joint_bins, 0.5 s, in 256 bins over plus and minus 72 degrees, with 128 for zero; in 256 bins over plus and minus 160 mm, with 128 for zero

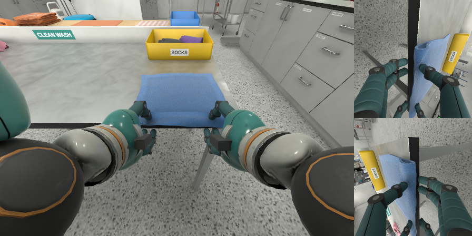R joints 87 31 -124 130 5 -92 -38, 373 -86 806, 77 10 -63, -63 0 -77, 21, tips 0 -20 146, 12 18 146, -12 17 147. L joints 90 27 -125 128 10 -90 -35, 373 71 804, 75 -10 -65, 65 0 76, 22, tips 0 21 145, 12 -18 147, -12 -18 147. Torso joints 483. Base. Head 0 48. Camera 187 0 1037, 67 0 -74, 0 -100 0

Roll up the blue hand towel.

129 129 129 130 129 127 128 0 128 134 128 128 122 128 128 122 128 129 129 129 130 129 128 128 8 128 122 129 128 134 128 128 134 128 128 128 128 128 128 128
